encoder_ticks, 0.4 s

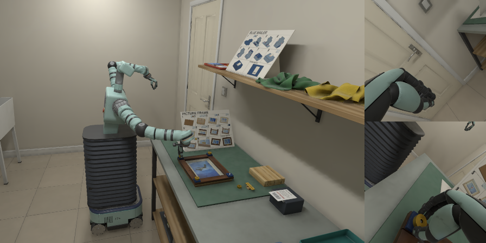R joints 30 76 -10 53 155 -127 -59, 412 -571 897, 0 0 -100, 13 99 0, 21, tips 12 23 104, 20 56 105, 5 56 105. L joints 36 140 -18 120 139 -53 35, 411 361 1156, 1 0 -100, -100 3 -1, 0, tips 12 -36 104, 20 -41 105, 6 -43 105. Torso joints 220. Base. Camera -50 -1943 1635, 30 90 -33, 95 -30 5
2392,2917,1938,2646,3806,605,1377,21,12,23,104,20,56,105,5,56,105,2458,3642,1842,3419,3626,1446,2452,0,12,-36,104,20,-41,105,6,-43,105,220,0,0,2048

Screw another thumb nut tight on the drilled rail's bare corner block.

2022,2988,2152,2925,3606,1166,1607,5,13,30,103,19,53,104,5,54,104,2455,3641,1844,3417,3625,1446,2452,0,12,-39,103,19,-40,105,6,-41,104,220,0,0,2048
